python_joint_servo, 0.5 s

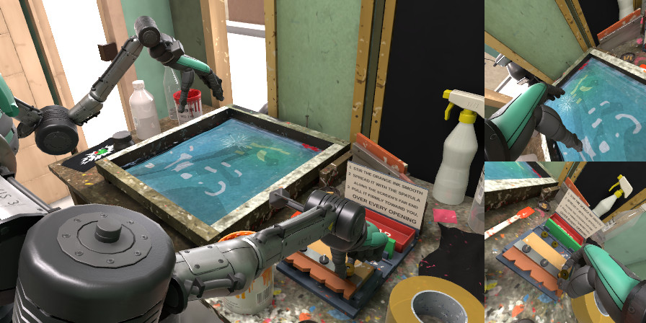R joints 56 74 -72 89 80 -32 0, 526 -400 77, -1 1 -100, 97 26 -1, 7, tips 15 32 124, 15 63 125, 7 45 63, -10 42 56, -22 42 51. L joints 38 7 -18 107 5 -99 20, 556 125 234, 0 0 -100, -100 0 0, 96, tips 15 12 123, 21 -106 124, 4 -106 125, -13 -107 122, -28 -104 102. Torso joints 259. Base. Camera 118 -705 597, 48 72 -51, 81 -58 -7
right.servo_j([0.971, 1.293, -1.251, 1.554, 1.393, -0.564, 0.000])
right.gripper.move(0.007)
right.move_thumb(0.015, 0.032, 0.124)
right.move_index(0.015, 0.063, 0.125)
right.move_middle(0.007, 0.045, 0.063)
right.move_ring(-0.010, 0.042, 0.056)
right.move_little(-0.022, 0.042, 0.051)
left.servo_j([0.658, 0.125, -0.319, 1.861, 0.089, -1.731, 0.345])
left.gripper.move(0.096)
left.move_thumb(0.015, 0.012, 0.123)
left.move_index(0.021, -0.106, 0.124)
left.move_middle(0.004, -0.106, 0.125)
left.move_ring(-0.013, -0.107, 0.122)
left.move_little(-0.028, -0.104, 0.102)
torso.move(0.259)
base.move(0.000, 0.000, 0.000)

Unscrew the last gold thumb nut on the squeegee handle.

right.servo_j([0.976, 1.081, -1.084, 1.111, 2.017, -1.055, -1.328])
right.gripper.move(0.000)
right.move_thumb(0.015, 0.046, 0.119)
right.move_index(0.018, 0.046, 0.119)
right.move_middle(0.007, 0.044, 0.063)
right.move_ring(-0.010, 0.044, 0.055)
right.move_little(-0.021, 0.041, 0.052)
left.servo_j([0.659, 0.125, -0.319, 1.860, 0.089, -1.731, 0.345])
base.move(0.000, 0.000, -0.001)
